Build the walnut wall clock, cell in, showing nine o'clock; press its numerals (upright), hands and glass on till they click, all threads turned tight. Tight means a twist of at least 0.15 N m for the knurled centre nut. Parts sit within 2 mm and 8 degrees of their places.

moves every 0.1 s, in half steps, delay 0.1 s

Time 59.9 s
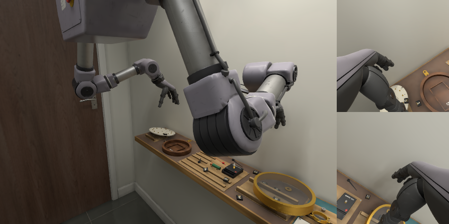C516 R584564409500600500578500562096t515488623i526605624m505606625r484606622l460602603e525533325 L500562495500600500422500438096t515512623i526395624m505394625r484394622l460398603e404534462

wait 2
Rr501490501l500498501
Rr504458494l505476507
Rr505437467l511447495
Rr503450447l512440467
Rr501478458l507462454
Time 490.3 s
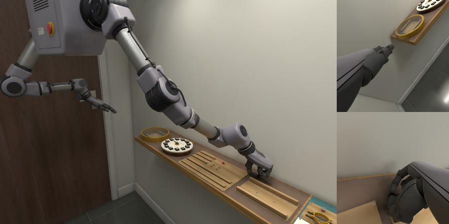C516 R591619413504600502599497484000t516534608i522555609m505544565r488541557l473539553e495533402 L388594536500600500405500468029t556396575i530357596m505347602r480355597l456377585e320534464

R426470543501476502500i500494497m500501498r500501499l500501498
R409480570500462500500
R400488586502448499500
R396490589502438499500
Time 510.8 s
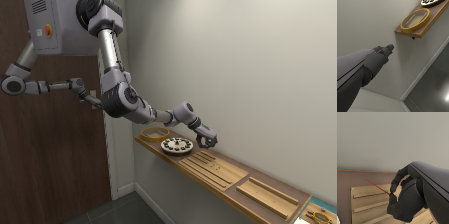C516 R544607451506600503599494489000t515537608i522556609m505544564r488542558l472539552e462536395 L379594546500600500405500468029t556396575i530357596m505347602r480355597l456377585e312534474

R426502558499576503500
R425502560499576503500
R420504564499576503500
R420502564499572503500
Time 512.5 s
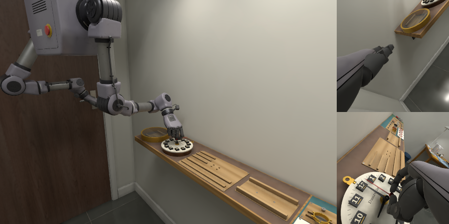C516 R511607476506600498546496411000t515537608i522556609m505544564r488542558l472539552e438549444 L379594546500600500405500468029t556396575i530357596m505347602r480355597l456377585e311534474

R500508500
R500510500
R500508500
R501506502
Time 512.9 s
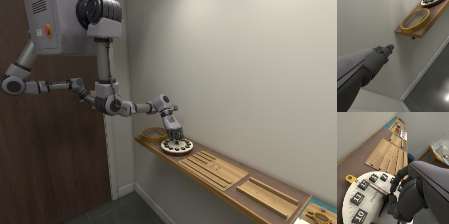C516 R511608476508600500549496413000t515537608i522556609m505544564r488542558l472539552e436549442 L379594546500600500405500468029t556396575i530357596m505347602r480355597l456377585e311534474

R500506500
R500506500
hold
R500502500
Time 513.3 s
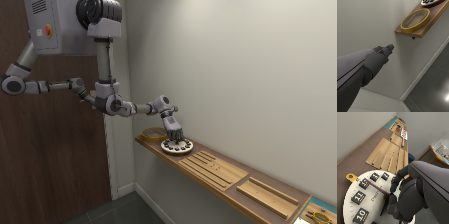C516 R511610477508600500549496413000t515537608i522556609m505544564r488542558l472539552e436549443 L379594546500600500405500468029t556396575i530357596m505347602r480355597l456377585e311534474

hold
hold
R500500500
hold
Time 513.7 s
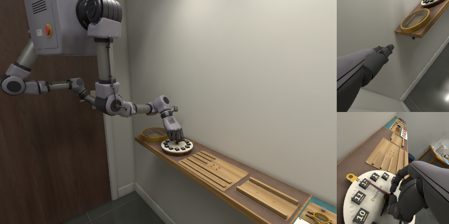C516 R511610477508600500549496413000t515537608i522556609m505544564r488542558l472539552e437549443 L379594546500600500405500468029t556396575i530357596m505347602r480355597l456377585e312534474

hold
Rt501502499i500498499
R500498500t500500499i500499500
Rt500499500i500501500
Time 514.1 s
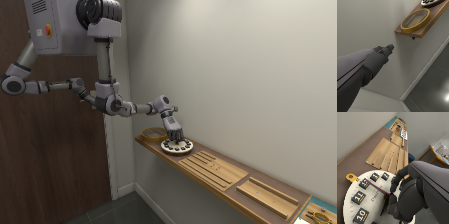C516 R511610477508600500549496413000t515537608i522556609m505544564r488542558l472539552e437549443 L379594546500600500405500468029t556396575i530357596m505347602r480355597l456377585e312534474

hold
Rt500498500i500503500m500500501r500500501l500500501
Rt500496500i500504500m500499505r500499504l500499504
Ri500504500m500500506r500499506l500499505
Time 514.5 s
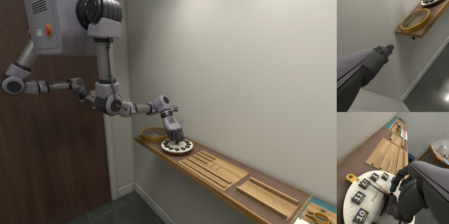C516 R511609476508600500549496413000t515536608i522557609m505544564r488542558l472539552e437549443 L379594546500600500405500468029t556396575i530357596m505347602r480355597l456377585e312534474

Rm500500506r500499505l500499504
Rm500500505r500499504l500499503
Rl500499502
R500498500501500502500t500500501m500500502r500500502
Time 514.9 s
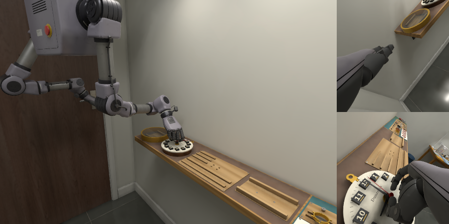C516 R511609477508600500549496413005t515532608i522561609m505544572r489540565l473538558e437549443 L379594546500600500405500468029t556396575i530357596m505347602r480355597l456377585e311534474

R500494500499500504500m500500501l500500501
R500492500500500506500m500500501
R500492500501500508500
R500492500501500508500
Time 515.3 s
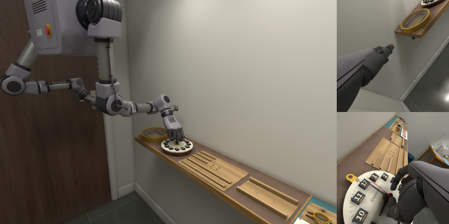C516 R511608477505600501549498413005t515532609i522561609m505544574r489540566l473538559e438549443 L379594546500600500405500468029t556396575i530357596m505347602r480355597l456377585e311534474

R500490500498500507500
R500492500497500505500
hold
R500500500501500502500
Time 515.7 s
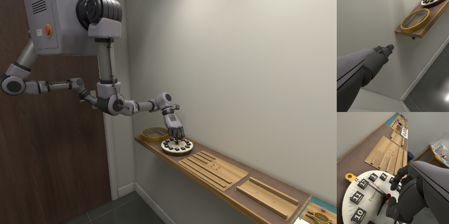C516 R510607477501600500549499413005t515532609i522561609m505544574r489540566l473538559e439549443 L379594546500600500405500468029t556396575i530357596m505347602r480355597l456377585e311534474

R500500500
hold
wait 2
R500498500
hold
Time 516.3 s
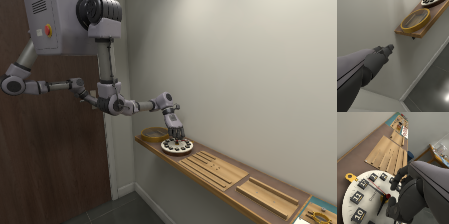C516 R511607477500600500549500413005t515532609i522561609m505544574r489540566l473538559e439549443 L379594546500600500405500468029t556396575i530357596m505347602r480355597l456377585e311534474

hold
hold
R500504500t501503500i500497500
R499508498t501505500i500495500
R499510498
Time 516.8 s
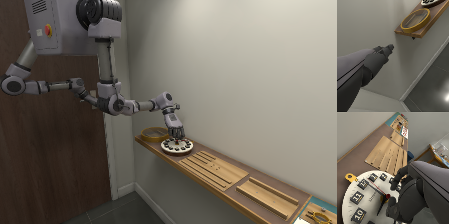C516 R511607477500600500549500413004t515533609i522560609m505544574r489540566l473538559e439549443 L379594546500600500405500468029t556396575i530357596m505347602r480355597l456377585e312534474

R500510500t500503500i500495500
Rt500503500i500495500
R501502502i500495500
Rt500504500i500496500
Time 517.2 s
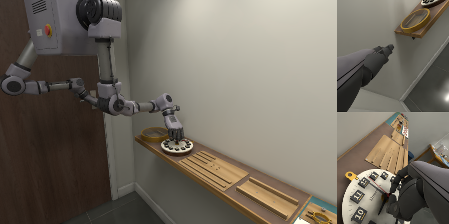C516 R511608476500600500549500413000t516538609i521554609m505544574r489540566l473538559e439549443 L379594546500600500405500468029t556396575i530357596m505347602r480355597l456377585e312534474

Rt500504500
R500502500t500501499i500499499
Rt500503498i500496498m500500498r500500498l500500499
R500504500m500500497r500500497l500500498
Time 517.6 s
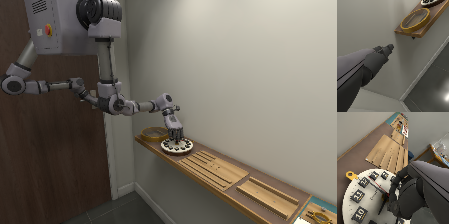C516 R511609477500600500549500413000t516540609i521551610m505544574r489540566l473538559e439549443 L379594546500600500405500468029t556396575i530357596m505347602r480355597l456377585e312534474

Rm500500497r500500497l500500497
Rm500500497r500500497
Rt501504498i500496497m500500497l500500498
Rm500500497r500500497l500500498
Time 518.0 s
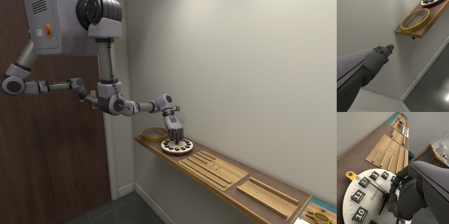C516 R511609477500600500549500413000t515540608i521550609m505544571r489540563l473538557e439549443 L379594546500600500405500468029t556396575i530357596m505347602r480355597l456377585e312534474

Rm500500497l500500498
Ri500496498m500500497r500501498l500501498
Rm500500497r500501498
R499500498500496500500m500501498l500501499
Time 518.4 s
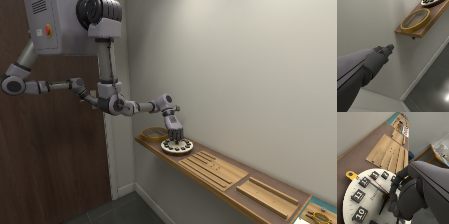C516 R511609477500600500549500413000t515541608i521550609m505544567r489540560l473538554e439549443 L379594546500600500405500468029t556396575i530357596m505347602r480355597l456377585e312534474

R499500498500490500500r500501498l500501499
R499502498500484500500r500501499l500501499
R500502500500482500500l500501499
R500500500499482498500
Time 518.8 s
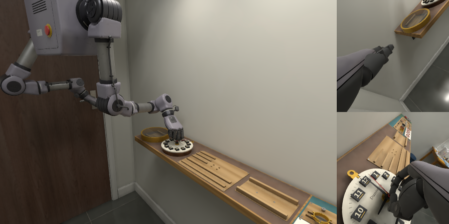C516 R511609476500600500556500417000t515541608i521550609m505545565r488542557l472539553e437550441 L379594546500600500405500468029t556396575i530357596m505347602r480355597l456377585e311534474

R500500500499480498500
R499502498500484500500
hold
hold
